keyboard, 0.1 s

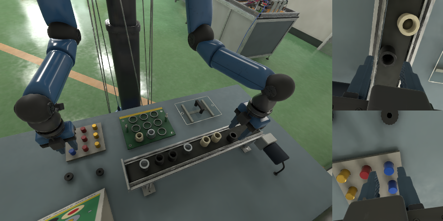R -297 550 249, 0 100 0, -92 0 -39, 32. L 332 460 311, -1 100 0, -39 0 92, 46. Base. Camera 614, 9 76 64, 99 -12 0

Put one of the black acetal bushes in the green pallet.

-
